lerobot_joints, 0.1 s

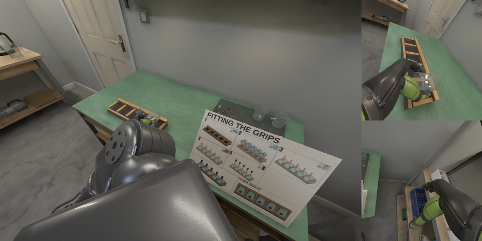R joints 123 40 -80 88 -93 97 -132, 505 -190 505, 0 0 -100, 100 0 0, 96, tips 15 -12 123, 21 106 124, 4 106 125, -13 107 122, -28 104 102. L joints -49 -3 56 130 -5 -44 125, 107 605 100, 74 46 -49, 57 -81 10, 52, tips 15 -14 125, 24 -79 125, 6 -83 126, -10 -43 56, -22 -42 51. Torso joints 444. Base. Head 66 46. Camera 53 74 614, 28 63 -72, 91 -41 0
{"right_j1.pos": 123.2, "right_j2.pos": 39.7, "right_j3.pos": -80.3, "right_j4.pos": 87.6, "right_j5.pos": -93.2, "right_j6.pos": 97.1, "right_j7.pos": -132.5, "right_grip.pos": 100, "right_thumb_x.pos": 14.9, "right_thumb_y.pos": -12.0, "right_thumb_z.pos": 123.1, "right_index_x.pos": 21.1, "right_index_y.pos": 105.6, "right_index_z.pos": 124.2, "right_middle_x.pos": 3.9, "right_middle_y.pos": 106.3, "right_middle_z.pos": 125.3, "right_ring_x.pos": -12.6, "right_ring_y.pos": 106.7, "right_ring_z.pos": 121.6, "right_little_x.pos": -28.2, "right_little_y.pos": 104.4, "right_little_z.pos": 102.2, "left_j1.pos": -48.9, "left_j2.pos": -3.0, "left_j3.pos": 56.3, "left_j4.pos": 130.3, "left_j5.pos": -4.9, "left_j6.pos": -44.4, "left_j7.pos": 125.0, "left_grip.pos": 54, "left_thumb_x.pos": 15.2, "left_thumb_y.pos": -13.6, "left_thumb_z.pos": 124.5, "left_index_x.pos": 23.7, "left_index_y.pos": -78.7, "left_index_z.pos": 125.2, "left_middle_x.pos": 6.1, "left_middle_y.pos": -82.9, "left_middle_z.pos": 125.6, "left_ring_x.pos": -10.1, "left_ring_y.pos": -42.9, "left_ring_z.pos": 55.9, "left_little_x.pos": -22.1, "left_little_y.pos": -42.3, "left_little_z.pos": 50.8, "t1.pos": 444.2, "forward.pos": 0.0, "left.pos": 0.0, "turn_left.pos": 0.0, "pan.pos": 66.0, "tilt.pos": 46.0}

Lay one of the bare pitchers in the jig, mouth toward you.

{"right_j1.pos": 123.1, "right_j2.pos": 39.8, "right_j3.pos": -80.4, "right_j4.pos": 87.8, "right_j5.pos": -93.2, "right_j6.pos": 97.0, "right_j7.pos": -132.4, "right_grip.pos": 100, "right_thumb_x.pos": 14.9, "right_thumb_y.pos": -12.0, "right_thumb_z.pos": 123.1, "right_index_x.pos": 21.1, "right_index_y.pos": 105.6, "right_index_z.pos": 124.3, "right_middle_x.pos": 3.9, "right_middle_y.pos": 106.3, "right_middle_z.pos": 125.3, "right_ring_x.pos": -12.6, "right_ring_y.pos": 106.7, "right_ring_z.pos": 121.6, "right_little_x.pos": -28.2, "right_little_y.pos": 104.3, "right_little_z.pos": 102.2, "left_j1.pos": -49.5, "left_j2.pos": -2.4, "left_j3.pos": 55.5, "left_j4.pos": 129.8, "left_j5.pos": -6.0, "left_j6.pos": -44.1, "left_j7.pos": 126.5, "left_grip.pos": 39, "left_thumb_x.pos": 18.0, "left_thumb_y.pos": -48.7, "left_thumb_z.pos": 115.5, "left_index_x.pos": 21.9, "left_index_y.pos": -61.7, "left_index_z.pos": 122.2, "left_middle_x.pos": 6.4, "left_middle_y.pos": -62.8, "left_middle_z.pos": 121.2, "left_ring_x.pos": -10.4, "left_ring_y.pos": -42.3, "left_ring_z.pos": 56.2, "left_little_x.pos": -21.8, "left_little_y.pos": -42.3, "left_little_z.pos": 50.7, "t1.pos": 445.2, "forward.pos": -0.1, "left.pos": 0.2, "turn_left.pos": 0.0, "pan.pos": 65.9, "tilt.pos": 46.0}
